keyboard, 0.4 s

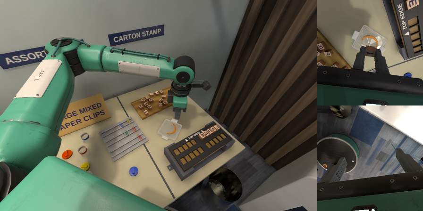R 600 253 -4, 0 100 0, 93 0 -37, 110. L 78 441 384, 0 100 0, -10 0 -100, 21. Base. Head 22 45. Camera 559, 0 71 70, 100 0 0

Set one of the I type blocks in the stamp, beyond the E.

L> d35 f5 s84 q28 x21
